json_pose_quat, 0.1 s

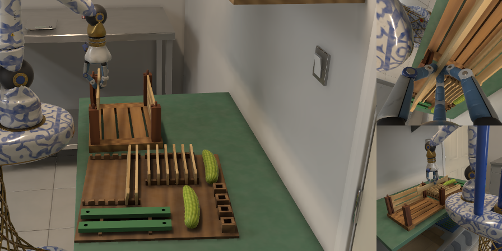R 326 97 229, 0 -2 -100, 100 -2 0, 3, tips 0 -12 146, 5 6 144, -5 6 144. Base. Camera 345 -1760 956, 15 89 -43, 99 -15 2
{"arm": {"position": [0.326, 0.097, 0.229], "rotation": [0.007, 0.715, 0.699, -0.005], "gripper": 0.003, "thumb": [0.000, -0.012, 0.146], "index": [0.005, 0.006, 0.144], "middle": [-0.005, 0.006, 0.144]}, "base": [0.000, 0.000, 0.000]}

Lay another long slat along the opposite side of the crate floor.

{"arm": {"position": [0.316, 0.149, 0.237], "rotation": [0.003, 0.709, 0.705, -0.003], "gripper": 0.013, "thumb": [0.000, 0.010, 0.133], "index": [-0.015, -0.008, 0.127], "middle": [0.015, -0.008, 0.127]}}
